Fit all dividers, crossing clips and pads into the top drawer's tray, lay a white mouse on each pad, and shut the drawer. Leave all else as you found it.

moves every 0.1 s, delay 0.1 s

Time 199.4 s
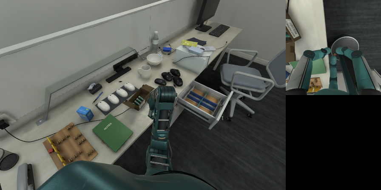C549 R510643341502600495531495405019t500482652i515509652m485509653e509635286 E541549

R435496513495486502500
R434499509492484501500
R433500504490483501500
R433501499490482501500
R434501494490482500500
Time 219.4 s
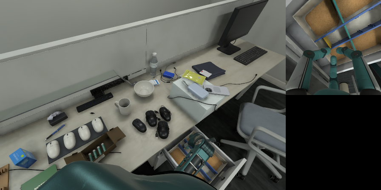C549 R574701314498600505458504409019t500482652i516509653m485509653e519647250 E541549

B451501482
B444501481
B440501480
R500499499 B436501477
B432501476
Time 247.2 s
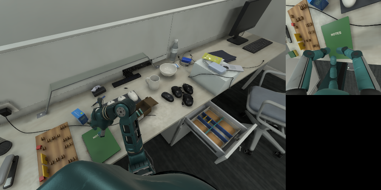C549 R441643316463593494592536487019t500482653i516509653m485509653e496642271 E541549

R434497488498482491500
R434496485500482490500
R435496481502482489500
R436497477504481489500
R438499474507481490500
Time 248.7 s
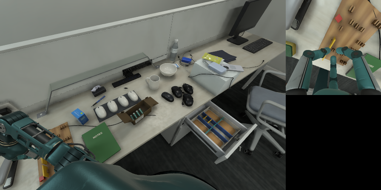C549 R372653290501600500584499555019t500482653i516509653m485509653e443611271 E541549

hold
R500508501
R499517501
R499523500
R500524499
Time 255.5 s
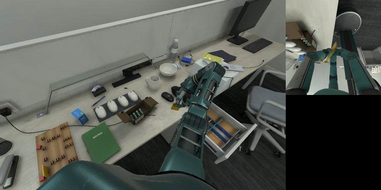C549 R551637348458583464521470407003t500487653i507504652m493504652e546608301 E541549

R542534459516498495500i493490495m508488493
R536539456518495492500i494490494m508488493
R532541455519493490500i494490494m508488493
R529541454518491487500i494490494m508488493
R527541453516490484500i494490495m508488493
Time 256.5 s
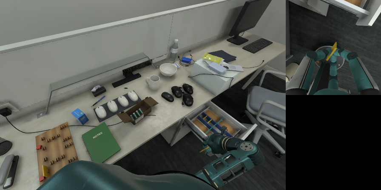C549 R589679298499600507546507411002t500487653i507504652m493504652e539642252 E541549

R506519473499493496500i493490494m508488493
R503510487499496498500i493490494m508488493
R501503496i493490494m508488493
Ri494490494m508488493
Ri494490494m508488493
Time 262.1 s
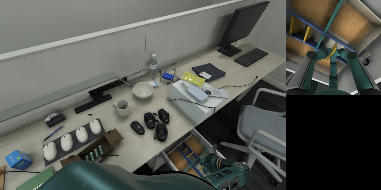C549 R592711288496600502559504420002t500487653i507504652m493504652e544640252 E541549

R500506500t501515492i493490494m508488493
R500504500t501515492i493490494m508488493
Rt501515492i493490494m508488493
Rt501515492i493490494m508488493
Rt501515492i493490494m508488493
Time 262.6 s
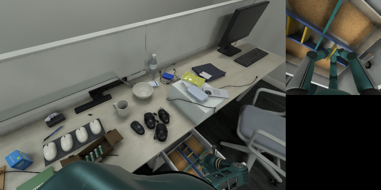C549 R592714288496600502559504420002t500487653i507504652m493504652e544639252 E541549

Rt501515492i493490494m508488493
R499502500t501515492i493490494m508488493
R499505500t501515492i493490494m508488493
R500508500t501515492i493490494m508488493
R500509500t501515492i493490494m508488493
R500508500t501515492i493490494m508488493
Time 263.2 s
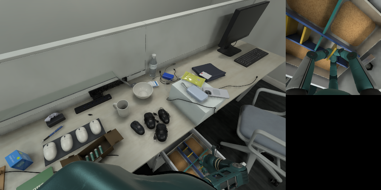C549 R592716288496600502559504420002t500487653i507504652m493504652e545639252 E541549

R500506500t501515492i493490494m507488493
Rt501515492i493490494m507488493
R500501500t501511494i495493496m506493495
Rt500504498i498497499m502497499
Rt500499500i501500500m499500500
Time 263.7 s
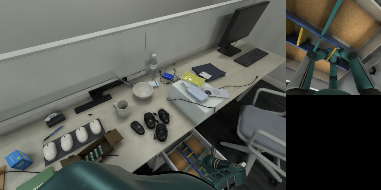C549 R592719288496600502559504420003t500487653i507504652m493504652e546638253 E541549

Rt500499500i501501500
Rt500499500i502501500m498501500
Rt500499500i502501500m498501500
Rt500495499i507504500m493504500
Rt500494499i509505500m492505500
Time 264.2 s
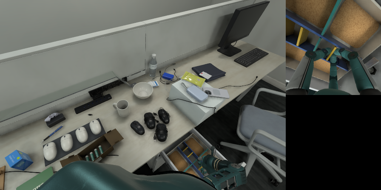C549 R592719288496600502559504420008t500484654i509505653m491505652e546638253 E541549

R500500500t500496499i509505500
Rt500501500i509505501
R501500500i509505502
R501496500t500502500i509505503
R501491500i509505503
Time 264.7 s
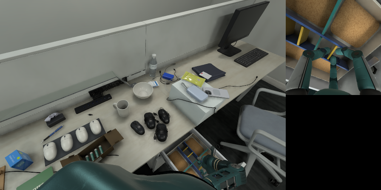C549 R592718288496600502559504420019t500481653i514508650m484509652e546639253 E541549

R501485501i507504503m500500501
R501481501
R500483500i497498500
R499488499i495497499
R499494499i495497499
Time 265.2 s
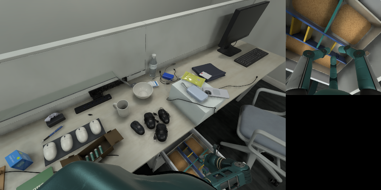C549 R592710288497600503559504420023t500481653i519511653m484509653e543640252 E541549

R500498500
Ri498499500
hold
R500498500
R500490501
R499479504500499501500t500501500m501500500
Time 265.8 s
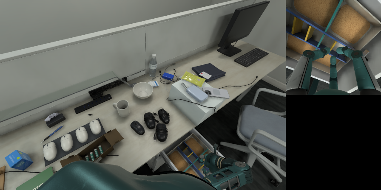C549 R592709288496600502559504420021t500481653i516509653m484509653e543640252 E541549

R496466515503498502500
R493456526506498502500i499500500
R489451533510497503500
R486448535514497503500
R485446533517497503500
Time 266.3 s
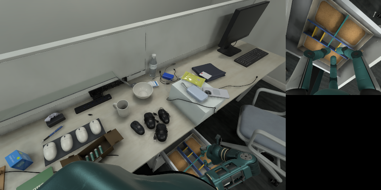C549 R589690298493599511562513422019t500482653i516509653m484509653e543640254 E541549

R483445529519496502500
R479445526518495502500
R474447525516494502500
R467452526512492503500
R461457528508490503500
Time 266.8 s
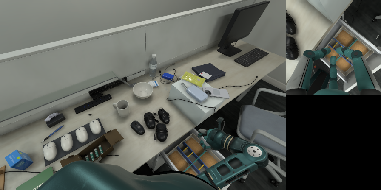C549 R578660315489591540567537435019t500482653i515509653m484509653e542640255 E541549

R455465531502489504500
R450473532498489504500
R447481534493489504500
R446487535490490503500
R445492534488491501500
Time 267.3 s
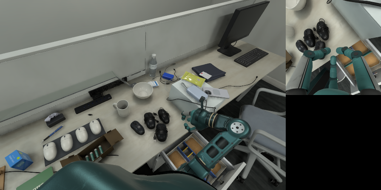C549 R553643331476590537576541449019t500482653i515509653m484509653e540638267 E541549

R443495533487492500500
R441498532486493499500
R440500530486493497500
R439501527486493495500
R438502523487493494500
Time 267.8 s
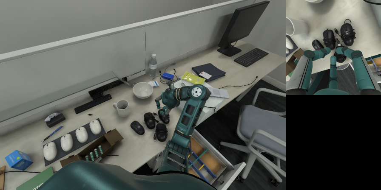C549 R522641348474596508584527452019t500482653i515509653m484509653e529631287 E541549

R436502519488492493500
R436502515489491492500
R435502511491489491500
R434502506493487490500
R433500501494485491500
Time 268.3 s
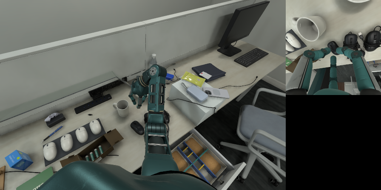C549 R488642356489598482593504463019t500482653i515509653m484509653e509620303 E541549

R433499497495484492500
R434498492497482494500
R435497488498482495500
R436496485500483497500
R436496482501483500500
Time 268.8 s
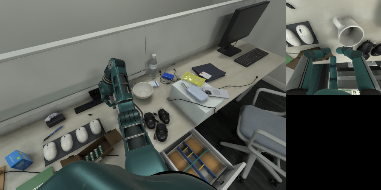C549 R452642353511596473599487494019t500482653i515509653m484509653e483607309 E541549

R438497479502486501500
R439498477503489502500
R439500476505493503500
R440502475506496504500
R441504474507500505500
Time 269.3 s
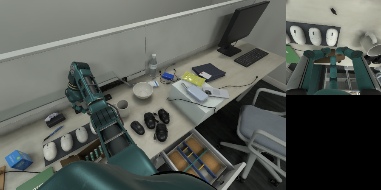C549 R415641341515597482598488518019t500482653i515509653m484509653e459599301 E541549

R441505473508503506500
R444505473509505507500
R448504474509507508500
R460503479507506507500
R473502485505504505500
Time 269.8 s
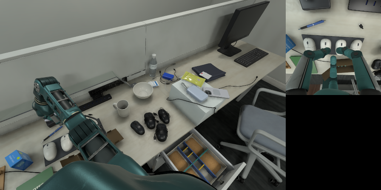C549 R385644327504600496600497509019t500482653i515509653m484509653e448602288 E541549

R486501493
hold
hold
R501500500
B499500501
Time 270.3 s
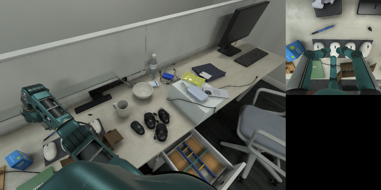C549 R379644324501600499600499507019t500482653i515509653m484509653e447603286 E541549

B495500508
B488500521
R499500498 B479499536
R497500497501500500500 B470499549
R497500496 B463498558
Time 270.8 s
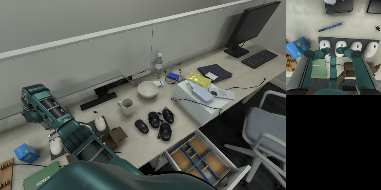C549 R379644324500600499600500507019t500482653i515509653m484509653e446603285 E541549

B459498567
R499499498 B456497572
B456497573
B457497570
B460497564
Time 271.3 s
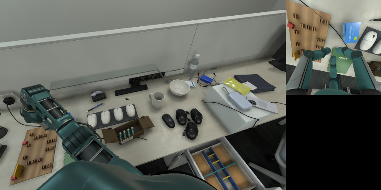C549 R379644324500600500600500507019t500482653i515509653m484509653e447603286 E541549

B465498556
R502499501 B471499545
B479499533
R503500502 B489499519
hold
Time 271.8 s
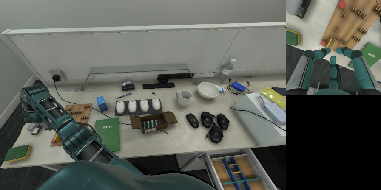C549 R379644324501600500600499507019t500482653i515509653m484509653e447603287 E541549

R503500503
hold
hold
hold
hold
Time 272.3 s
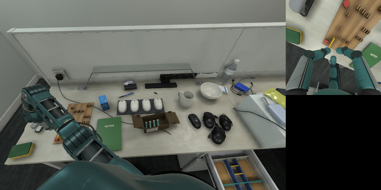C549 R379644324500600500600500507019t500482653i515509653m484509653e447603286 E541549

hold
hold
R501505500
R501511500
R501516500500501500500
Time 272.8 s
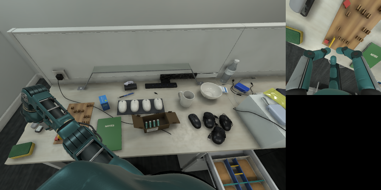C549 R380645324500600500600500507019t500482653i515509653m484509653e447604286 E541549

R501516501
R501514500
R500509500
R500505500
hold
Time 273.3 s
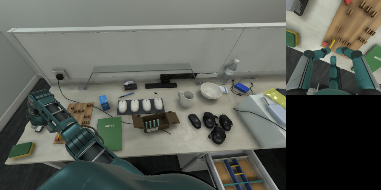C549 R380652324500600500600500506019t500482653i515509653m484509653e448606285 E541549

hold
hold
R500508498
R500518496500499500500
R500524496
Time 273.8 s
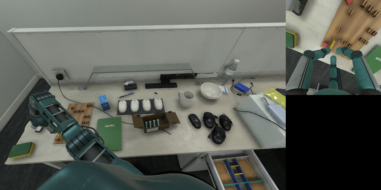C549 R380655324500600500600500506019t500482653i515509653m484509653e449607285 E541549

R500524497501499501500
R500521498
R501516498
R500510499
R500507500
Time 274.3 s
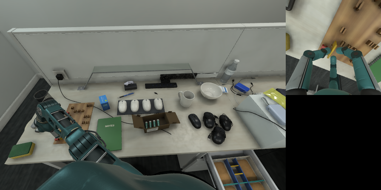C549 R380666323500600500600500507019t500482653i515509653m484509653e450610283 E541549

R500504500
hold
hold
Rt500503500i497498500m503498500
Rt500505500i495497500m505497500
Rt500505500m505497500
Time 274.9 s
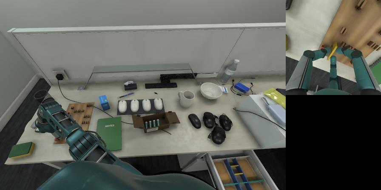C549 R380667323500600501600500507018t500483653i515509653m485509653e450610283 E541549

Rt500505500i495497500m506497500
Rt500501499i495497499m506497499
Rt500500499i494497499m506496499
Ri494496499m506496499
Rt500503499i498499499m503498498
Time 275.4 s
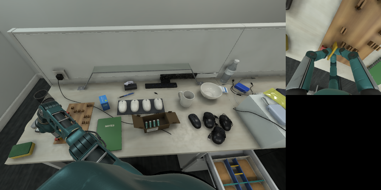C549 R380667323500600501600500507006t500485653i508505653m492505653e450610283 E541549

Rt500507497i494496496m507496495
Rt500511495i489494492m512493492
R500499500t500513494i486492491m514492491
R500496500
R500493500
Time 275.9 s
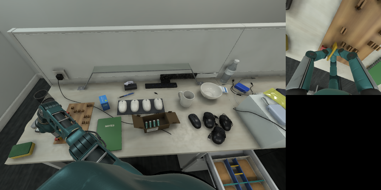C549 R380667323500600500600500507001t500487652i506504652m494503652e450610283 E541549

R500490500i488493492
R500486500
R500480500
R500476500
R500476500
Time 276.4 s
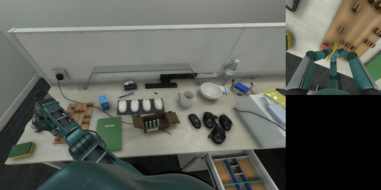C549 R380661323499600501600501507001t500487652i506504652m494503652e450610283 E541549

R500479500
R500488500
hold
hold
R511492505499504498500
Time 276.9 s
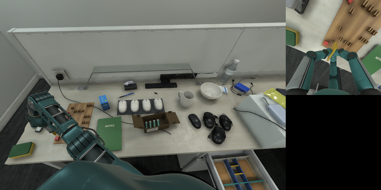C549 R380652323500600501600500507001t500487652i506504652m494503652e449608284 E541549

R523483511499508496500
R537476518498513494500
R549472522497518492500
R557472523496521491500
R559477522494521491500
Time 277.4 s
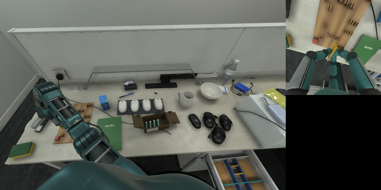C549 R395643330507600497599492489001t500487652i506504652m494503652e453609288 E541549

R561484523492521492500
R563489524490520493500
R564494525488519493500
R564497525487518494500
R564500524486517496500
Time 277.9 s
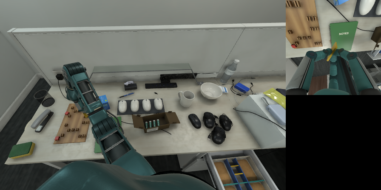C549 R428635342516596477586475456001t500488652i506504652m494503652e466608300 E541549

R564501522486516498500
R565503520486516500500
R567503519487515501500
R568502516488515502500
R568501513489515504500
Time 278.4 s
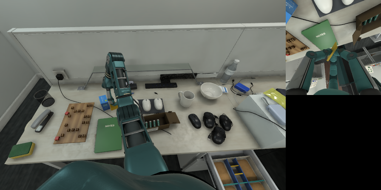C549 R467635353505585447568458440001t500488652i506504652m494503652e492602314 E541549

R568501509491516506500
R569501506494516507500
R569500503497515508500
R569499499500515509500
R569499495503514510500
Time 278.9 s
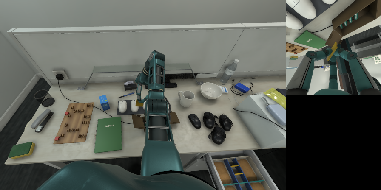C549 R499635357480576439555457429001t500488652i506504652m494503652e514600316 E541549

R568499491506513511500
R567498486510513510500
R566498481514512509500
R564498475517511508500
R561498470518510506500
